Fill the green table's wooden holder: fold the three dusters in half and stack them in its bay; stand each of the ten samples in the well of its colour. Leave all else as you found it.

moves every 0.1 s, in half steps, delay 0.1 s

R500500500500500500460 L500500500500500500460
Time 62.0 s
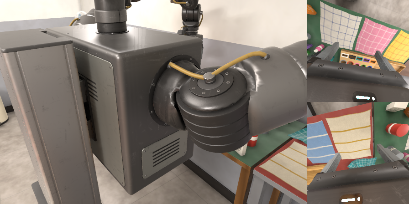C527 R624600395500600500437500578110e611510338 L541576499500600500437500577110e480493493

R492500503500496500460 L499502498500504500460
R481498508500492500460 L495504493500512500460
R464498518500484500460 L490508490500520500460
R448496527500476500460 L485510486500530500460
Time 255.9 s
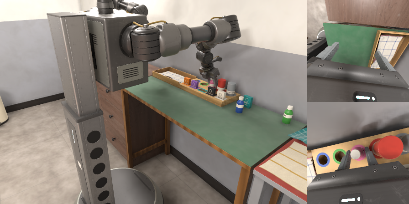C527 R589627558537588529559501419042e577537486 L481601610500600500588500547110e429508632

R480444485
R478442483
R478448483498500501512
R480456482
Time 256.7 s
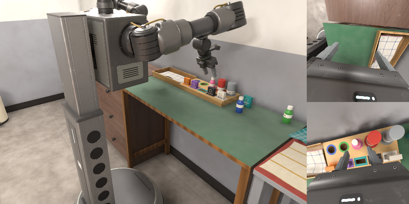C527 R583610550537588528559501419054e578524480 L481601610500600500588500547110e429508632

R542480397499504498500
R554484390497504500500
R559490394497504500500
R564494400498506501500
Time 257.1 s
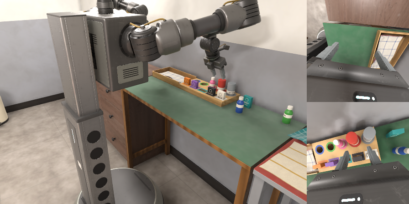C527 R591606531539588527557500418054e584520463 L481601610500600500588500547110e429508632

R568500405
R570502406500506500500e510508390
R571504403e503510394
R572502402500506500500e498510394
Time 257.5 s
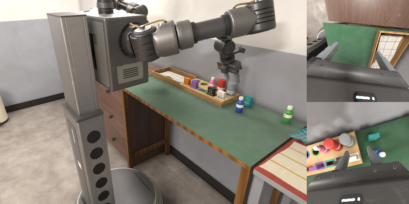C527 R606606510539588525554500416054e587522436 L481601610500600500588500547110e429508632

R576502399500506500500
R577502401500506500500
R577506401500506500500
R573506406500506500500
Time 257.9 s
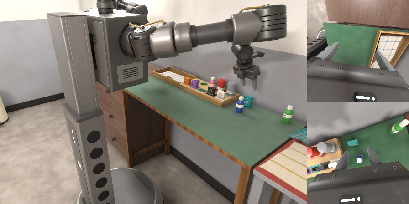C527 R618606493540589524551500414054e586524421 L481601610500600500588500547110e429508632

R569508411499506498500
R565506419499506498500e483510446
R565510422500506500500e485510454
R568516430500506500500e490512468
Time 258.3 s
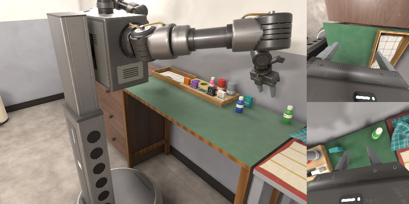C527 R632608476541589522548500412054e582528407 L481601610500600500588500547110e429508632

R570528436500506500500
R566536451
R559540465500504500500
R544540486
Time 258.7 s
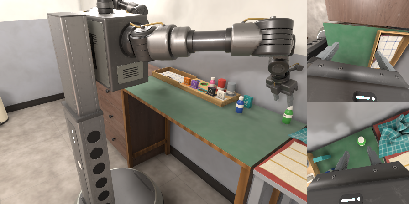C527 R644614464541589521545500411054e581531402 L481601610500600500588500547110e429508632

R530538501
R521540509500500497500
R521540509
R520542510
